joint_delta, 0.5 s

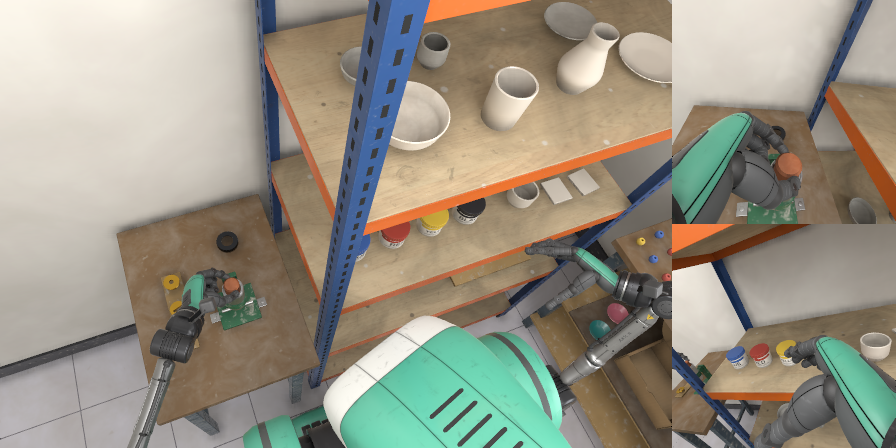R joints -3 29 85 125 -67 115 -149, 210 -406 1137, 18 80 -56, 98 -14 12, 96, tips 15 -12 123, 21 106 124, 4 106 125, -13 107 122, -28 104 102. L joints -3 65 3 130 65 -44 62, 462 192 983, 13 -72 -69, -98 -18 0, 18, tips 15 -25 124, 15 -70 125, 6 -45 63, -10 -43 56, -22 -42 50. Torso joints 264. Camera 29 196 2058, 41 -24 -88, -36 -93 8

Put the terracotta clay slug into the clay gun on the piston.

Rt500500500i500500500r500500500 L495493490494489510494504t500503500i500497500m500501500r500500500l500500500
